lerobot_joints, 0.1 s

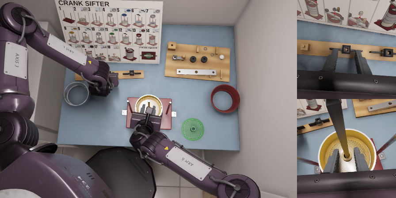R joints 81 3 -128 102 -16 -50 -54, 407 136 112, 54 45 -71, 63 -78 -1, 31. L joints 83 60 -135 112 -46 -52 7, 379 379 56, 34 41 -85, 77 -63 0, 36. Torso joints 905. Base. Camera 272 -22 1109, 16 18 -97, 75 -66 0
{"right_j1.pos": 81.2, "right_j2.pos": 3.4, "right_j3.pos": -128.2, "right_j4.pos": 102.1, "right_j5.pos": -16.2, "right_j6.pos": -49.9, "right_j7.pos": -54.2, "right_grip.pos": 28, "left_j1.pos": 82.8, "left_j2.pos": 60.1, "left_j3.pos": -134.9, "left_j4.pos": 111.7, "left_j5.pos": -45.8, "left_j6.pos": -52.3, "left_j7.pos": 7.2, "left_grip.pos": 32, "t1.pos": 905.5, "forward.pos": 0.0, "left.pos": 0.0, "turn_left.pos": 0.0}

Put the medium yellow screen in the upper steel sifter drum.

{"right_j1.pos": 81.9, "right_j2.pos": 2.8, "right_j3.pos": -128.9, "right_j4.pos": 102.1, "right_j5.pos": -16.1, "right_j6.pos": -49.7, "right_j7.pos": -53.1, "right_grip.pos": 28, "left_j1.pos": 79.3, "left_j2.pos": 60.6, "left_j3.pos": -132.9, "left_j4.pos": 108.5, "left_j5.pos": -41.4, "left_j6.pos": -51.9, "left_j7.pos": 2.2, "left_grip.pos": 32, "t1.pos": 906.0, "forward.pos": 0.0, "left.pos": -0.2, "turn_left.pos": 0.0}
